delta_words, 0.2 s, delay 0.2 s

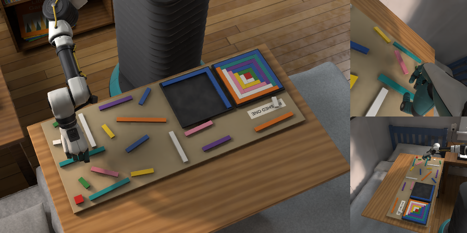R -251 1521 747, 0 100 0, 42 0 -91, 14, tips 17 27 107, 17 67 108, 6 44 74, -10 40 66, -21 40 59. Base. Camera 1563, 4 86 51, 100 -4 0

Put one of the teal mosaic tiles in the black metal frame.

R right 1 down 10 near 1 ccw 1 close 1t500500500i500500500m500500500r500500500l500500500
